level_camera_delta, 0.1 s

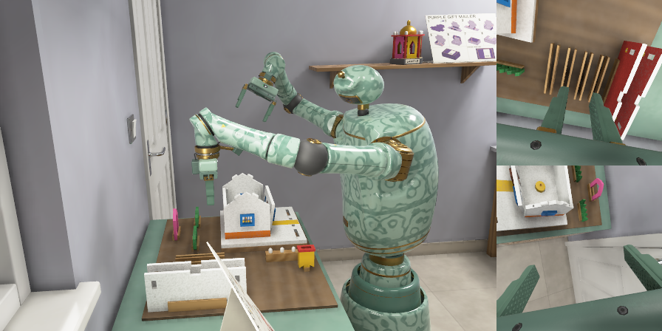R 5 278 1717, -44 83 -33, -85 -51 -14, 110. L -119 432 1183, 1 100 -1, 8 -1 -100, 28. Base. Camera 1479, -1 28 96, 100 3 0

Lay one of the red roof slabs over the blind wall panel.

R500500500500500500500 L501521449501500499500 B500500500
